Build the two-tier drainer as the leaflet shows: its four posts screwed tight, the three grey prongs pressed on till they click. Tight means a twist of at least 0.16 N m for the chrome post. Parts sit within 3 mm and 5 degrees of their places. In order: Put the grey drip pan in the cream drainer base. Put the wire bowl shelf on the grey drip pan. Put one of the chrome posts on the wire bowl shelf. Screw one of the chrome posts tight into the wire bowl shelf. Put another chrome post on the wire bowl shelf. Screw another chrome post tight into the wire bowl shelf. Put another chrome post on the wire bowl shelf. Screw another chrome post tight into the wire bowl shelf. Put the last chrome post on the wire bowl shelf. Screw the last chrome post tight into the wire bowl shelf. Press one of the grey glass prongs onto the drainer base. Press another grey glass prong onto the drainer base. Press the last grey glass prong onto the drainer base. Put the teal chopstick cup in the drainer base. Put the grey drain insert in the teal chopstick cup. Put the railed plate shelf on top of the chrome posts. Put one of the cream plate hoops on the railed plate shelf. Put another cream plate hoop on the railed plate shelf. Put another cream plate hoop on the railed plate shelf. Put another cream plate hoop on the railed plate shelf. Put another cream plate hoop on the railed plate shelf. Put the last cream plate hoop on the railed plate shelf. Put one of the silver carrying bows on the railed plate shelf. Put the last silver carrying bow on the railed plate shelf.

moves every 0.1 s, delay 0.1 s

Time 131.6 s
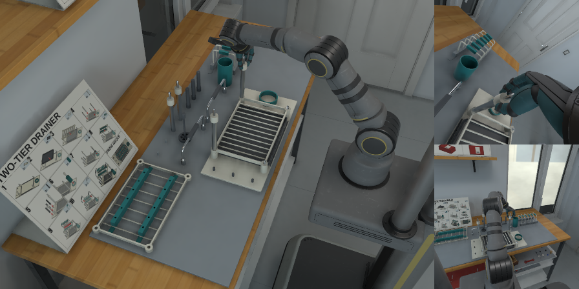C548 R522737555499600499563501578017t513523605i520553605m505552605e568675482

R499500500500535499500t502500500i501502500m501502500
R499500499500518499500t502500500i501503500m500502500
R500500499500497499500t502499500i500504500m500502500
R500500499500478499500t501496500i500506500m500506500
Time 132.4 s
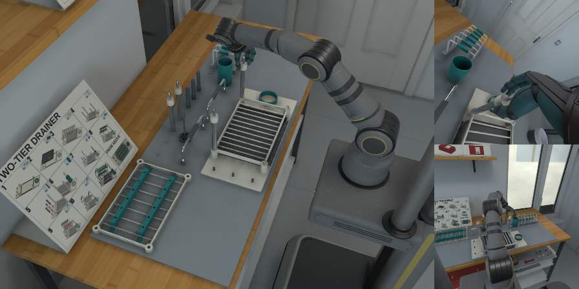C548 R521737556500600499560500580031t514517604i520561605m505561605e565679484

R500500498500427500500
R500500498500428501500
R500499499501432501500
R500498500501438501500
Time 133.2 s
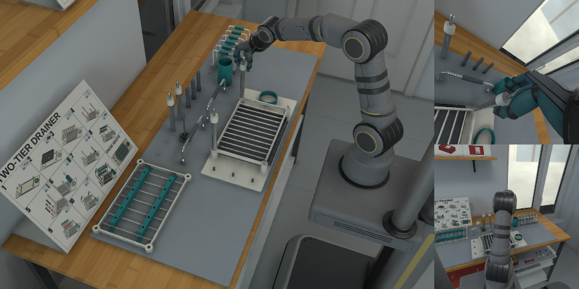C548 R522738555502600499435502576031t513517605i520561605m505561605e589663483

R499498503499437502500
R499497502499432503500e522528555
R499496502499428503500
R499496502498427503500
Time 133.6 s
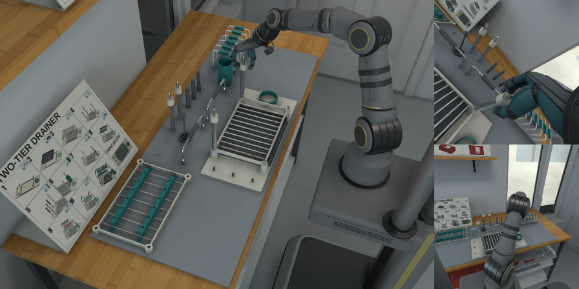C548 R521738555503600500402503522031t513517605i520561605m505561605e596667494

R500496502498427503500
R501498502498429502500t500504500i500498500m500497500
R502500502498437502500t500506500i500495500m500495500
R503501502498448501500t500506500m500495500
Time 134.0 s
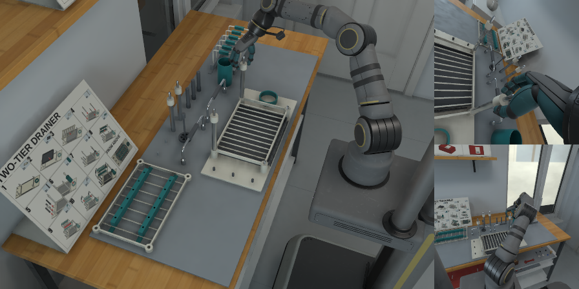C548 R521736555500600501414501449028t513519605i520560605m505560605e594682511

R503502501498465500500t500501500i500495500m500495500
R503502499499480499500i500495500m500495500
Ri500499500m500495500
Ri500501500m500495500
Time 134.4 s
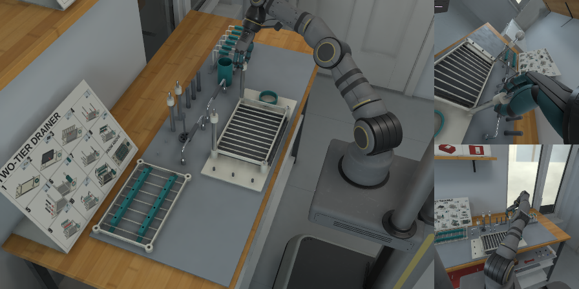C548 R521737555499600500439500421021t513521605i520555606m505553605e582698516

Rt500508498i499496499m500497499
Rt501515496i499492498m500495497
Rt501520494i499490497m500492496
Rm500491496
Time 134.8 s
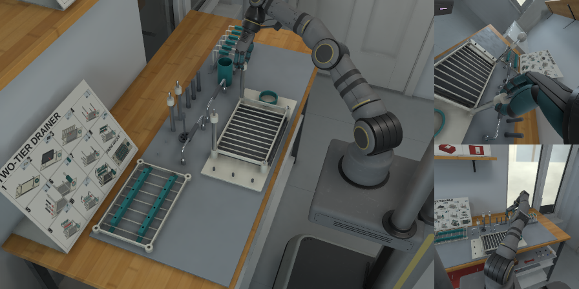C548 R521737555500600500440500420018t513523604i520554605m505553605e581699516

R501500500499502500500t502518494i499490497m499490496
R501500501499512500500
R501500500500525500500
R501500500500543500500
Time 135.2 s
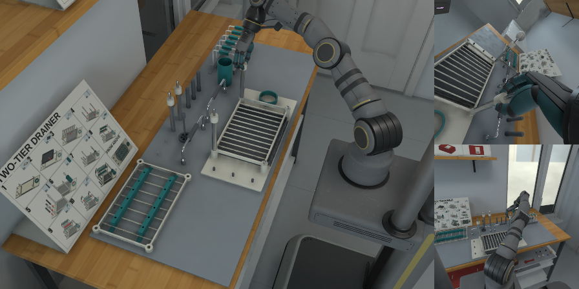C548 R521737555500600500436500423016t513524604i521553605m505552605e582698516

R501500500500557500500
R501500500500566500500
R501500499499571500500
R501500499500573500500
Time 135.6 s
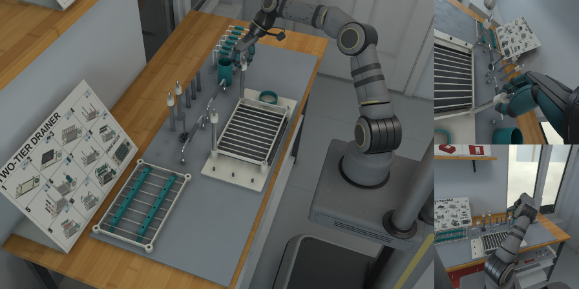C548 R521737556500600500409500460016t513524604i521553605m504552605e595681511

R502500500500574500500
R502500500500571500500
R501500500500567501500
R501500499500561501500
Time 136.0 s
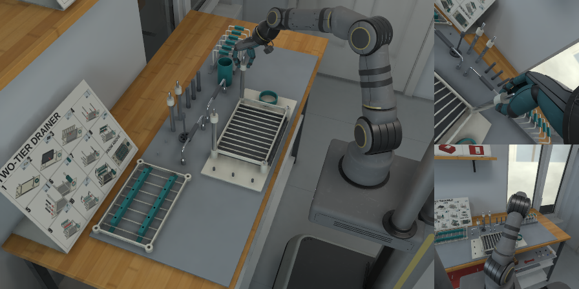C548 R521737555502600499409502541016t512524604i521553605m504552605e597667495

R500500499501556501500
R500499499501554501500
R499499500501555501500
R499499500501560500500
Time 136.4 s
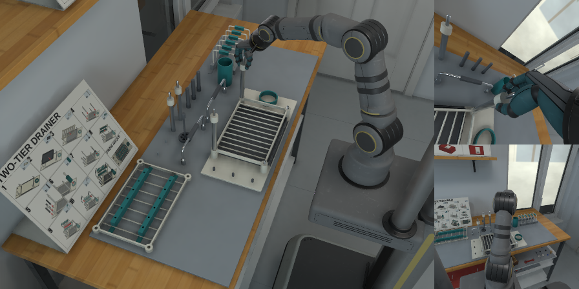C548 R522737555500600498448502585016t512524604i521553605m504552605e590663483

R499500500501565499500
R499499501502570499500t504518494i497489496m501491496
R499499501502573498500
R499499501502574498500
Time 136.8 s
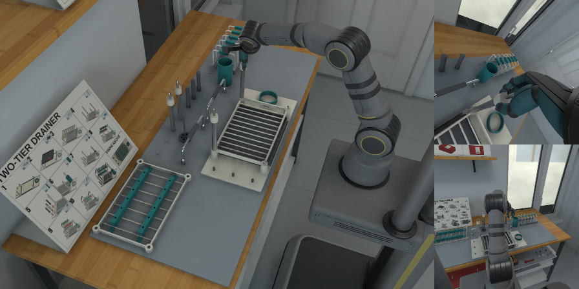C548 R522737555499600498511502599016t513524604i520553605m505552605e579667479

R499499500502572498500t502514496i498493498m500494498
R499499500501564499500t501506499i500498500m499498500
R499500499501553499500t500501500i501501500m500501500
R499500499500535499500t501500500i501502500m500502500
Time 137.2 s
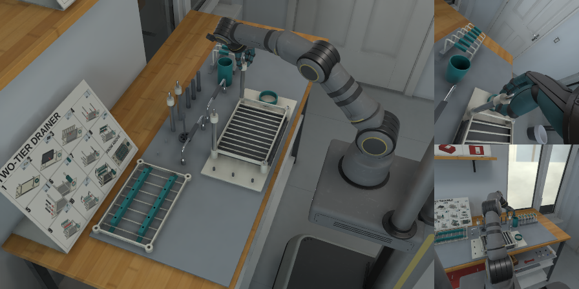C548 R522737556499600499574501567018t512522605i520553605m505552605e564679484

R499500499500518499500t502499500i500503500m500502500
R499500499500497499500t502499499i500503500m500502499
R500500500500478500500t501496499i500506500m500506499e513476488
R500500500500459500500t500496500m500507500
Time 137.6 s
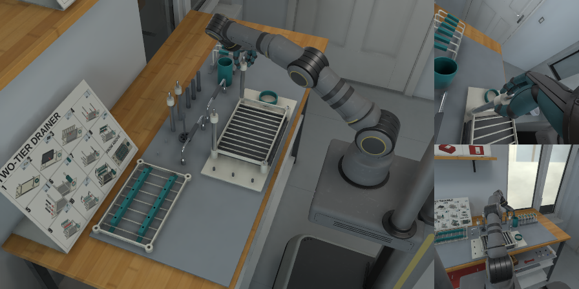C548 R521737556500600500585500553023t513520604i521556605m505555605e559688488

R500499499500444500500t500498500m500505500
R500499499500435500500i499502500
R500499498500430500500
R500500498500428501500
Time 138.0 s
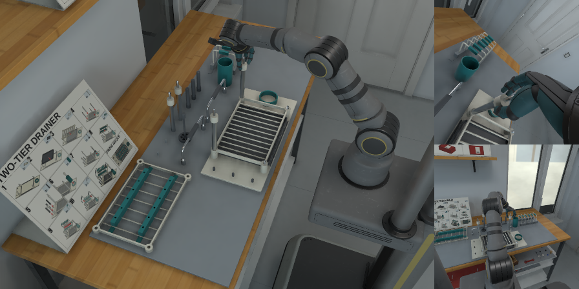C548 R521737556500600499545501589031t513518604i520561605m505561605e568675482

R500500498500428501500
R500499499501432501500
R500498500501437501500
R500498501501443501500
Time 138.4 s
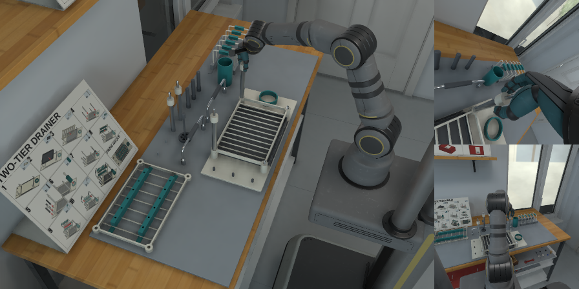C548 R521738555501600498473502596031t513518604i520561605m505561605e582665479

R501498502501447501500
R501499502500446501500
R500498503500443502500
R499498503500437502500
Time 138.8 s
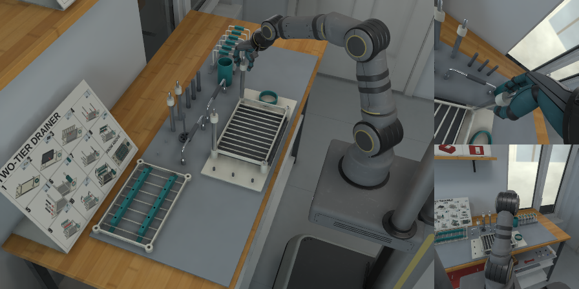C548 R522738555502600500425502566031t513518604i520561605m505561605e591664484

R498497503499432503500e521527554
R499496502499429503500
R499496502498427503500
R501497502498427503500
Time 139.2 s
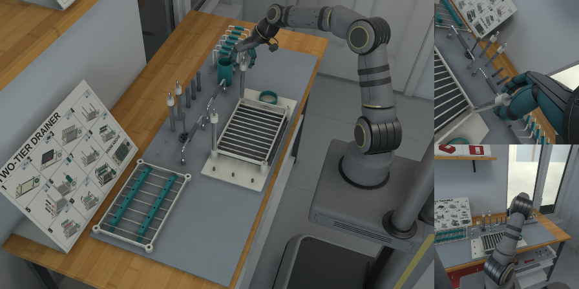C548 R521737555502600501400502503031t513518604i520561605m505561605e597670498

R501499502498429502500t500502500i500498500m500498500
R502501502498437501500t500504500i500496500m500496500
R503501501498448500500i500496500
R503502500498465500500t500503500i500496500m500496500
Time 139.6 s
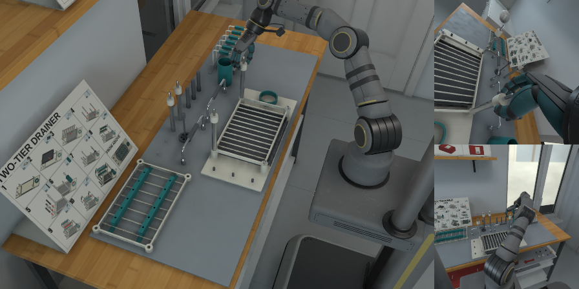C548 R521737556500600501423500436026t513520604i520558605m505559605e591686513

Rt500503500i500496500m500496500
Ri500496500m500496500
Rt500503500i500501500m500496500
R501500500500499499500t500499500i500499500m500501500
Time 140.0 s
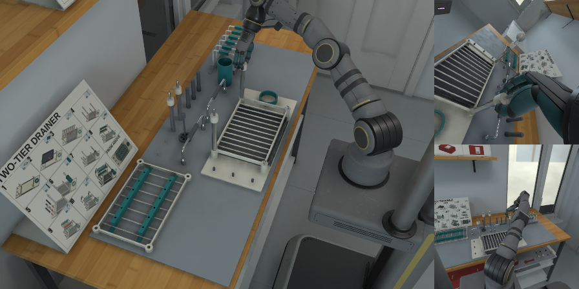C548 R521737555499600500439499420020t513522604i520555605m505555605e582699516

Rt501506499i500496499m500498499
Rt501513496i499492498m500494497
Rt501512497i499493498m500494498
R500500500500501500500t501513496i499492498m500493498
R500500500500508500500t502518494i499490497m500491497
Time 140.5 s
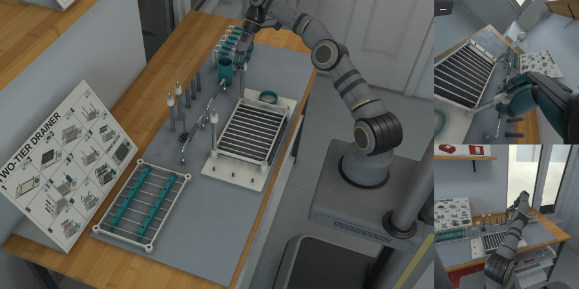C548 R521737555500600500440500420018t513524604i520555605m505554604e581699516

R500500500500516500500t502519493
R501500500500523500500t502521493i498488496m499490496
R501500500500526500500t503523491i497487495m499488495
R501500500500527500500t504526489i497486495m499487494
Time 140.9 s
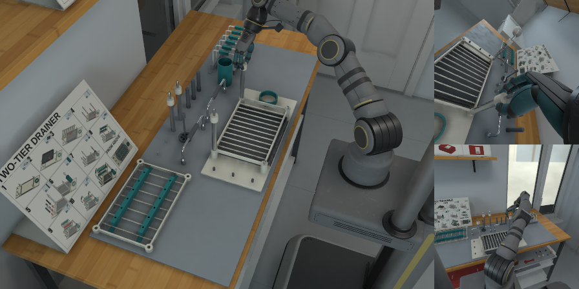C548 R521737555500600500433500426017t512525604i521554605m506554605e586694516

R500500500500528500500i498486495
R500500500500528500500
R500500500500528500500t504526489
R500500500500528500500
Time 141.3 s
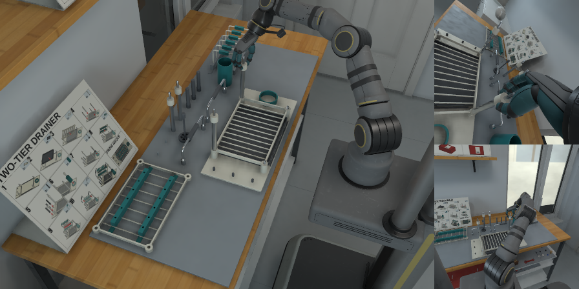C548 R521737555500600500415500447016t512525604i521553605m505554605e593684512

R500500500500528500500
R500500500500528500500
R500500500500527500500
R500500500500527500500
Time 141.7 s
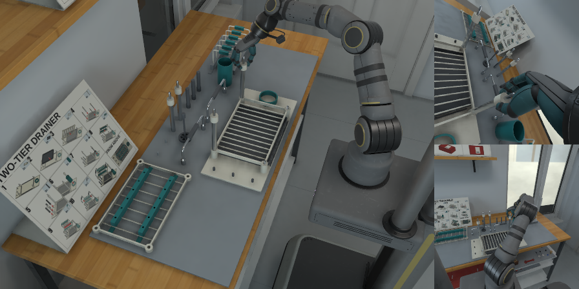C548 R521737555500600500403500477016t512525604i521553605m505554605e597677507

R500500500500527500500
R500499500500528500500
R500499500500528500500
R500499500500528500500
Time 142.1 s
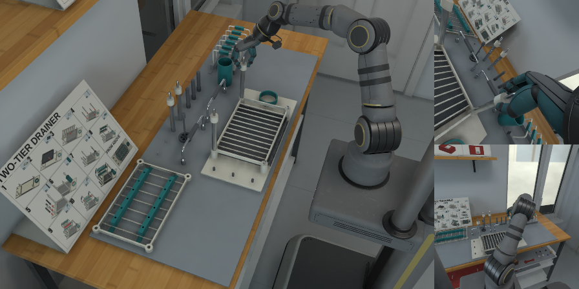C548 R521737555500600499400500506016t512525604i521553605m505554605e598671501

R500499500500526500500
R500499500501519500500
hold
R500499501
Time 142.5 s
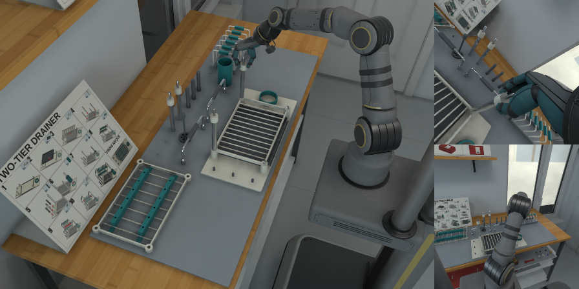C548 R521737555500600499405500530016t511525604i521553605m505554605e597667494

R500500501500502500500t507526489i496486495m499486494
hold
hold
R500500501500511499500
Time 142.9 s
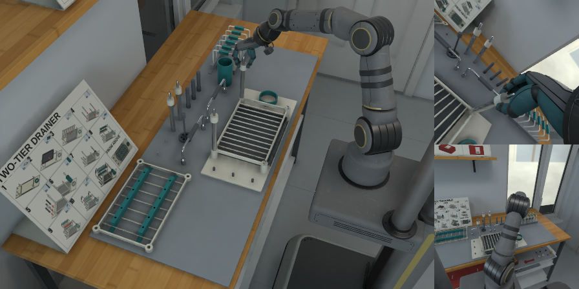C548 R521737555500600500407500536016t512525604i519554605m504553605e597666493

R500500501500521499500
R500500501500531499500
R500500500500533500500
R500500501500526501500
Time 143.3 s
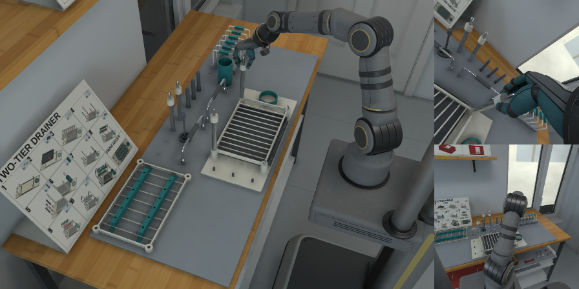C548 R521737555501600500414501551016t512525604i519554605m504553605e595665490

hold
hold
hold
hold
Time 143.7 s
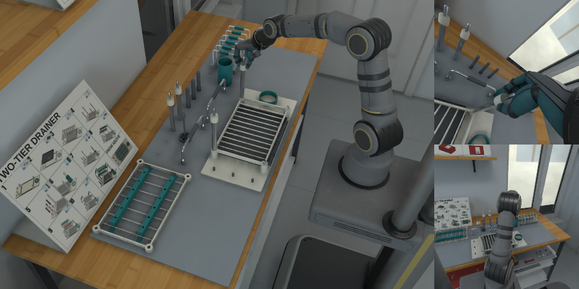C548 R521737555499600500427500568016t510525604i519553605m504553605e593664486

hold
hold
R501499501500509499500
R500499501500517499500
R500499501500517500500
